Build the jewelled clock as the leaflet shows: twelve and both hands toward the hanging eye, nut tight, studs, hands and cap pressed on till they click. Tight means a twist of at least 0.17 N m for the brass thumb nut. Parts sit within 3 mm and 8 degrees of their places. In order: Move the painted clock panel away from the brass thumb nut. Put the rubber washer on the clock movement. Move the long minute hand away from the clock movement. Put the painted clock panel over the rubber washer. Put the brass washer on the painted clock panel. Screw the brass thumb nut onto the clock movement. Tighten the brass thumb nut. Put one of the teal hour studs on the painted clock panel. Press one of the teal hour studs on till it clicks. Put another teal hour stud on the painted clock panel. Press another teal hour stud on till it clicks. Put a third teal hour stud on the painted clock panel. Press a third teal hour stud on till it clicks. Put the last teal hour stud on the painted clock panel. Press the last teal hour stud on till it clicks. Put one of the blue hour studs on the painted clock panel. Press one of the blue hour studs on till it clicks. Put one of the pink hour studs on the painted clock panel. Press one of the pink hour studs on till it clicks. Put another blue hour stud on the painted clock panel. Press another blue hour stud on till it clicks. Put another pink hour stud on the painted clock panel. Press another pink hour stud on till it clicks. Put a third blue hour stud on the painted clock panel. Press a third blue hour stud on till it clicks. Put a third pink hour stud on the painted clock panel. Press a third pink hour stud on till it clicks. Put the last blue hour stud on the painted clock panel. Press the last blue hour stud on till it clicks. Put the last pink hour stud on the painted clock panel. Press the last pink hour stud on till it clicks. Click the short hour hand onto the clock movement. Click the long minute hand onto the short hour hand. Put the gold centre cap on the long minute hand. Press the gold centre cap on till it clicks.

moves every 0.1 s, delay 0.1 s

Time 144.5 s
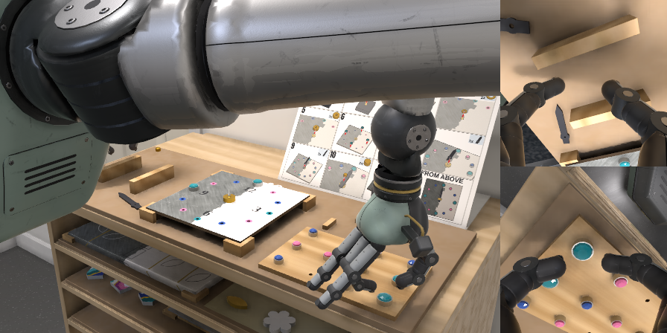C521 R546606399500600499402499479029t500476629i523601631m500523630r477599632e556508331 L424594522500600500587500549033t500526645i523399631m500475647r477398629e358494506

hold
Rr500504497
Rr500502498
Rr500503497
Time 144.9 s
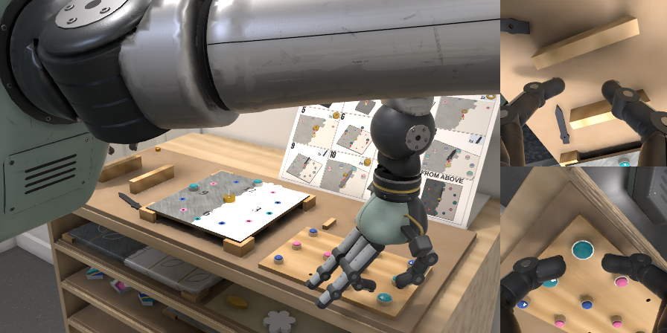C521 R545606399500600499402499479029t500476629i523601631m500523630r477601631e556508332 L424594522500600500587500549033t500526645i523399631m500475647r477398629e358494506

R499503499
R499509500
R499513500
R499514499
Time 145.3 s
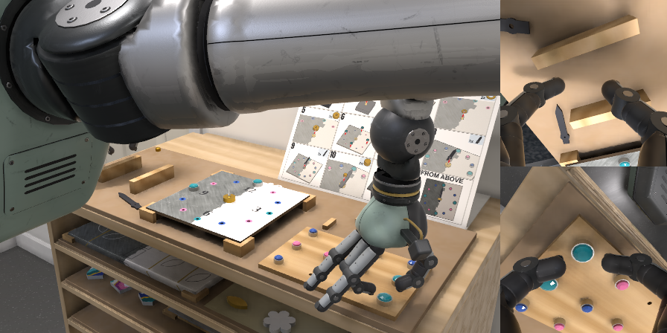C521 R545609399500600499402499479029t500476629i523601631m500523630r477602629e557509333 L424594522500600500587500549033t500526645i523399631m500475647r477398629e358494506

R499510499
hold
hold
R499501499500501500500t500501501i500502498m500499501
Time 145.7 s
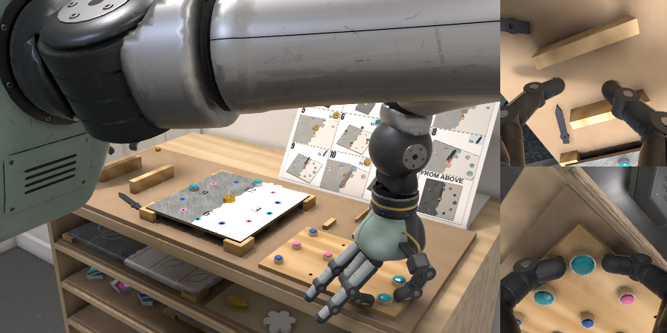C521 R545612399500600499402500479029t500476629i523601631m500523630r477603629e557510333 L424594522500600500587500549033t500526645i523399631m500475647r477398629e358494506

Rt500504501m500496501
Rt500504500
Rt500504500m500495500
Rt500504500m500495500
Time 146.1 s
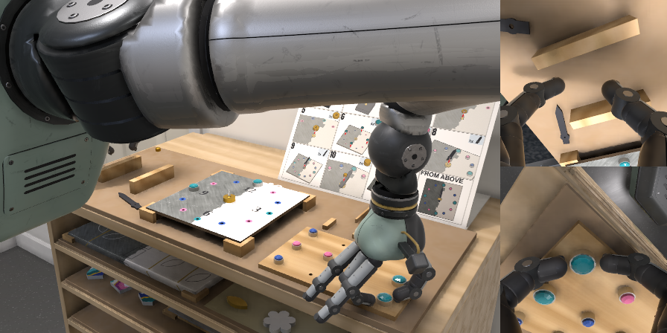C521 R545612399500600499402500480024t500478629i523600631m500520630r477603629e557510333 L424594522500600500587500549033t500526645i523399631m500475647r477398629e358494506

R499501499m500495500
Rt500503500m500495500
Rt500500499i500502498m500498499
Rt500503498i500500499m500493497r500496503
Rt500506497i500497503m500489494r500494505
